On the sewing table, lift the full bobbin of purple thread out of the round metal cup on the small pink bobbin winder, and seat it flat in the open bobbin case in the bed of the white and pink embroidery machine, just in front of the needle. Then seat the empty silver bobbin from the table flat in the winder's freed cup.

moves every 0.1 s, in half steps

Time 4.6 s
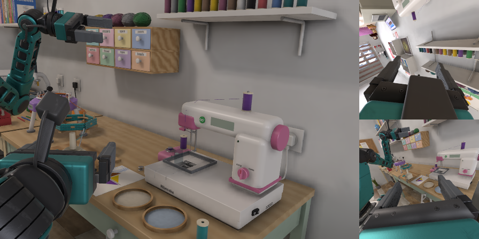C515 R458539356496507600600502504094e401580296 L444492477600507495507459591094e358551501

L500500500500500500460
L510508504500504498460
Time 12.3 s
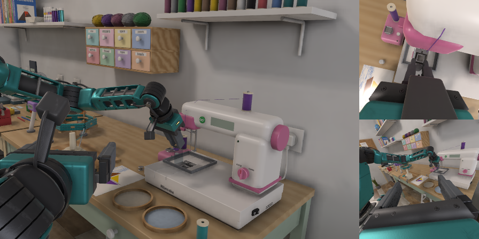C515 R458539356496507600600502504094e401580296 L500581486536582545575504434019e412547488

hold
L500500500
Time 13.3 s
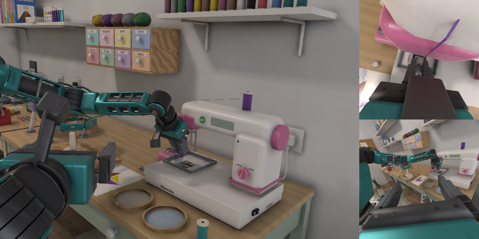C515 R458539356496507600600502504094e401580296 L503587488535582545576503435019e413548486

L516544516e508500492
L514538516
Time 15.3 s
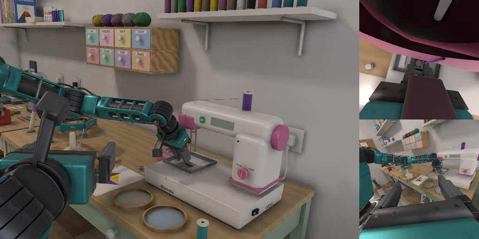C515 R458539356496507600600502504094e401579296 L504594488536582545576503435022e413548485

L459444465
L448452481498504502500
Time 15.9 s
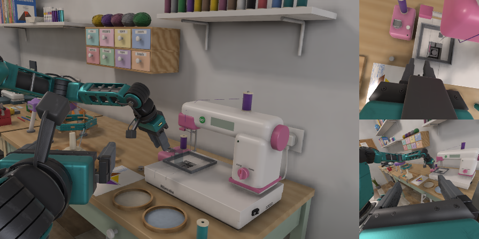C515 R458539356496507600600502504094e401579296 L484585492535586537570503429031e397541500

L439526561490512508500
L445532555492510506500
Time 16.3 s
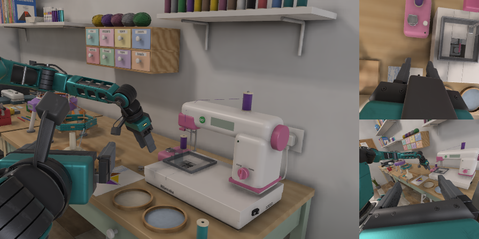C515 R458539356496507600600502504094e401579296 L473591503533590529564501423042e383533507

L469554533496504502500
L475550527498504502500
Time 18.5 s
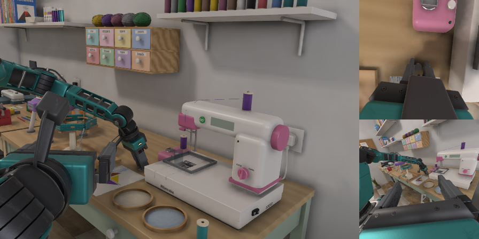C515 R458539356496507600600502504094e401579296 L468612512531592524561500421024e382536506

L500500500500500500495
hold
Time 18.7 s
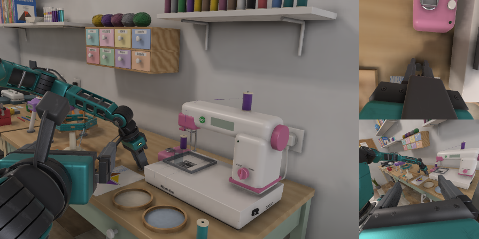C515 R458539356496507600600502504094e401579296 L468612512531592524561500421021e382536506

L500500500500500500495
hold
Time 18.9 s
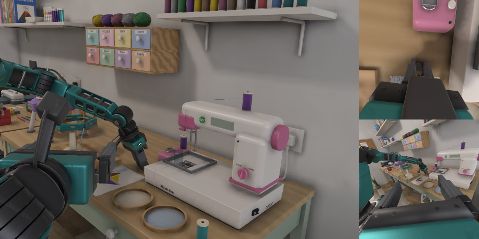C515 R458539356496507600600502504094e401579296 L468612512531592524561500421019e382536506

hold
L500500500500500500505
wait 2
L508482506
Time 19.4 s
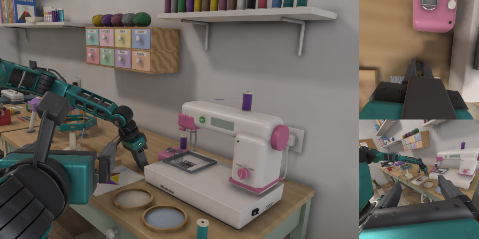C515 R458539356496507600600502504094e401579296 L468612512531592524561500421019e382536506

L514464512
L522446518
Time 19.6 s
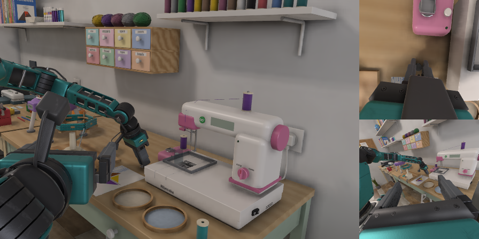C515 R458539356496507600600502504094e401579296 L469608514531592524561500421019e382536506

L528436523502500498500
L537436531
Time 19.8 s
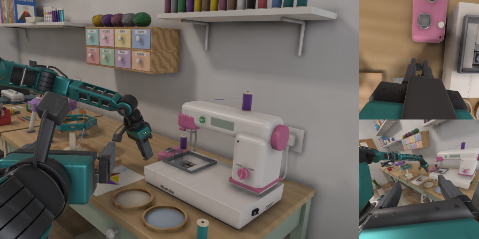C515 R458539356496507600600502504094e401579296 L472601516532592525561500421019e383534506

L547444539
L557462547
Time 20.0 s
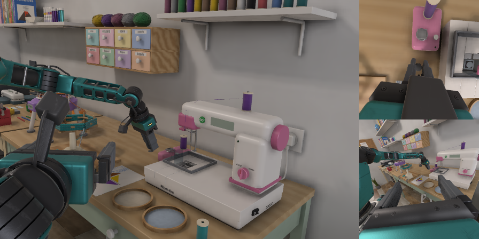C515 R458539356496507600600502504094e401579296 L476596519532591525561500421019e387535505

L561476553
L559488551
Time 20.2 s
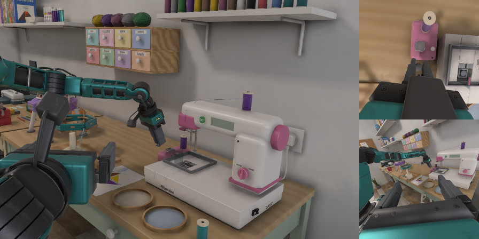C515 R458539356496507600600502504094e401579296 L482593525532592524561500421019e394537502

L555494545
L543498533
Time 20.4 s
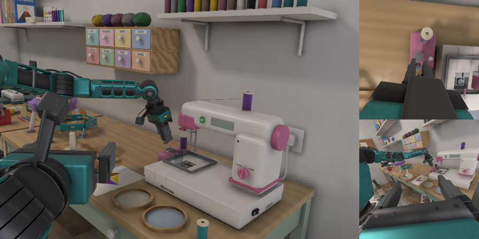C515 R458539356496507600600502504094e401579296 L490591531532592524561499421019e402538498

L527500523
L512500512
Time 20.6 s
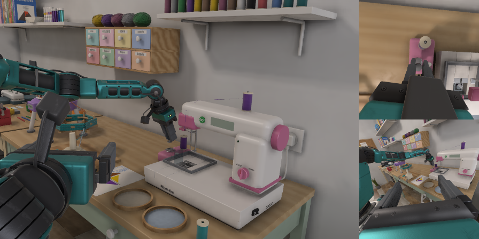C515 R458539356496507600600502504094e401579296 L493591534532592525561500421019e407538495

L504500504
hold
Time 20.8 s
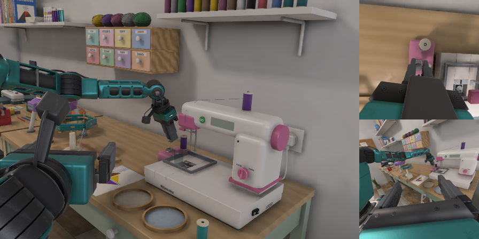C515 R458539356496507600600502504094e401579296 L494591534532591525561500421019e407538495

hold
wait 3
L500514502
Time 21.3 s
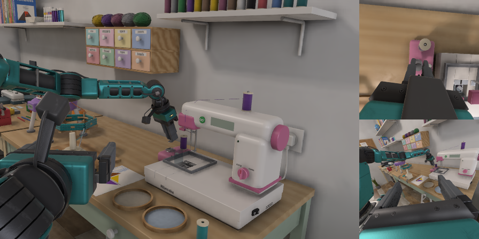C515 R458539356496507600600502504094e401579296 L494591534532591525561500421019e407538495

L500526502500498500500
L500530500
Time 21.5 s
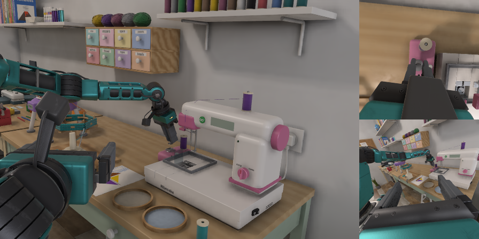C515 R458539356496507600600502504094e401579296 L494594534532591525562500421019e408539494

L498526502
L500522500
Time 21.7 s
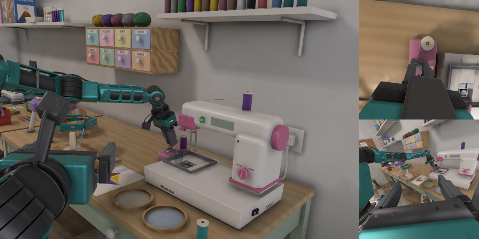C515 R458539356496507600600502504094e401579296 L494597535532591525562500422019e408540494

L500516500
L500512500
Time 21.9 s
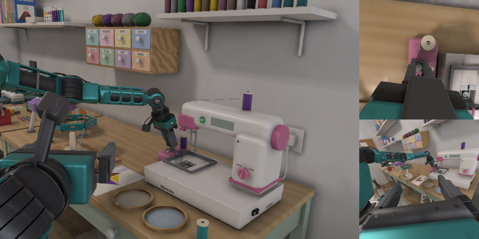C515 R458539356496507600600502504094e401579296 L494599535532591525562500422019e409540493

L500508500
L500504500
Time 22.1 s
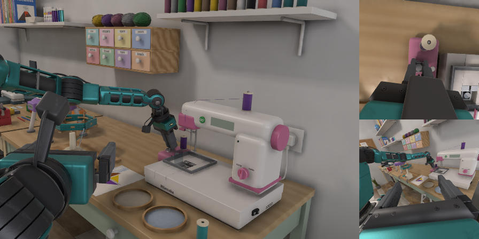C515 R458539356496507600600502504094e401579296 L494600535532591525562500422019e409541493

hold
hold
L500500500
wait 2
L500500500500500500511
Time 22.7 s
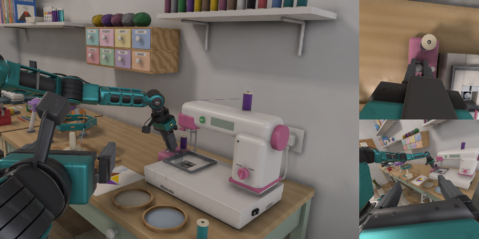C515 R458539356496507600600502504094e401579296 L494600535532591525562500422019e409541493

hold
hold
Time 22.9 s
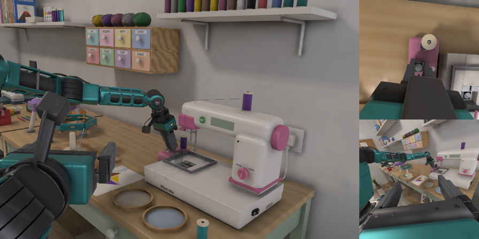C515 R458539356496507600600502504094e401579296 L494600534532591525562500422023e409541493

hold
L498492500500500500520
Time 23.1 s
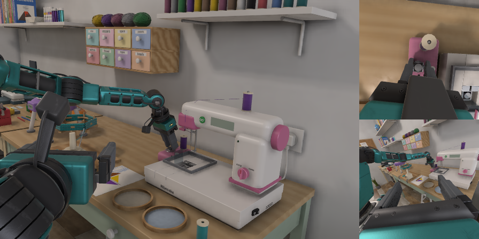C515 R458539356496507600600502504094e401579296 L494600535532591525562500422030e409541493

L496476498
L490462490
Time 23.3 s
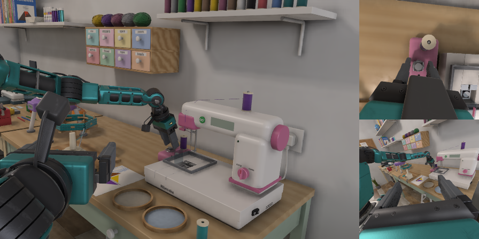C515 R458539356496507600600502504094e401579296 L493598534532591525562500422048e408540494

L478454480
L467450475
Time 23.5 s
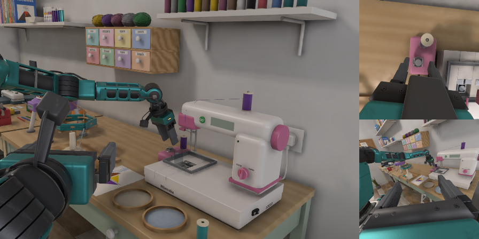C515 R458539356496507600600502504094e401579296 L491593532532591526562500422050e403539497

L459444469
L459440467
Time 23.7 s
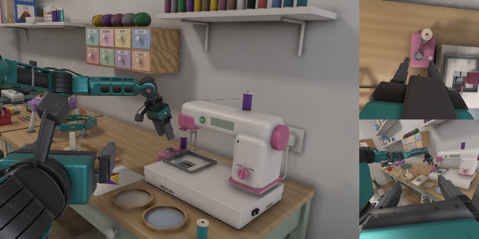C515 R458539356496507600600502504094e401579296 L488588530532591526562500422050e397536501

L461444469e454480523
L467456475
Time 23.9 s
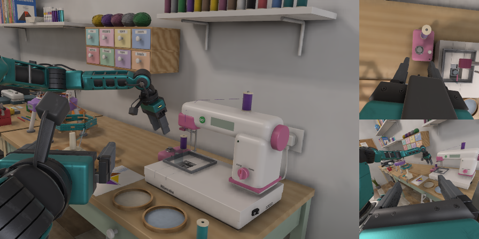C515 R458539356496507600600502504094e401579296 L483580525532591526562500422050e392533504

L478468482
L488480488
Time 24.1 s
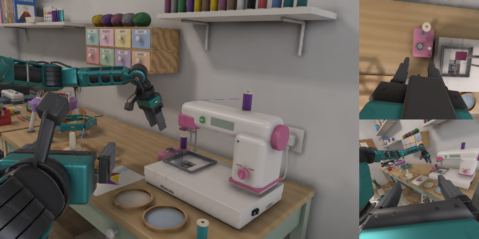C515 R458539356496507600600502504094e401579296 L480576523532591526562500422050e389532505

hold
hold
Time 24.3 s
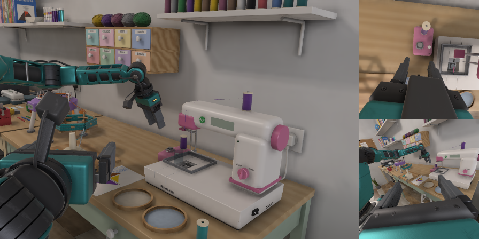C515 R458539356496507600600502504094e401579296 L479575523532591526562500422050e388531506

L500500500
hold
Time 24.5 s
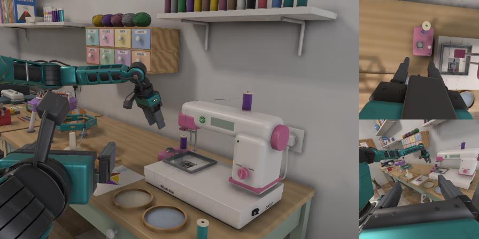C515 R458539356496507600600502504094e401579296 L479575523532591525562500422050e388531506

hold
hold
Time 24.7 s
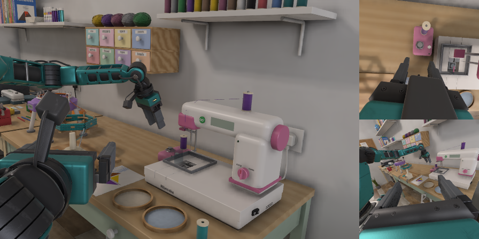C515 R458539356496507600600502504094e401579296 L479575523532591525562500422050e388531506

hold
hold
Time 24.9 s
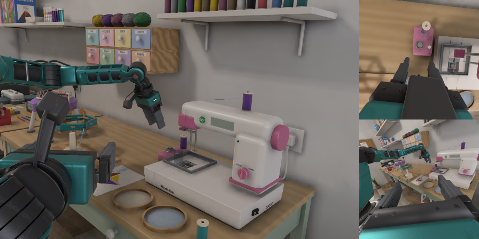C515 R458539356496507600600502504094e401579296 L479575523532591525562500422050e388531506

done
